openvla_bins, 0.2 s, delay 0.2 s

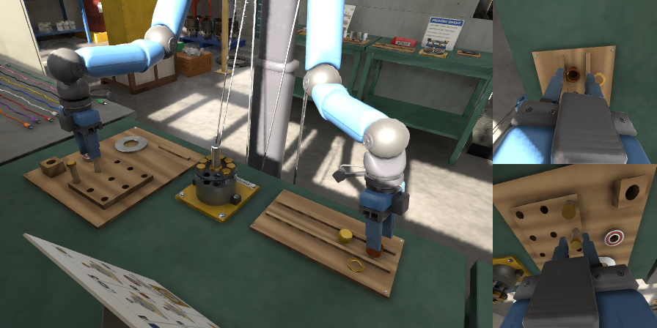R -416 -34 794, -5 84 55, -84 -34 43, 30. L 285 157 638, 12 92 38, -74 34 -58, 44. Base. Camera 516, 5 -83 -55

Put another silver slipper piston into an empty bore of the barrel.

128 126 126 128 128 128 0 128 128 128 128 128 128 122 128 128 128
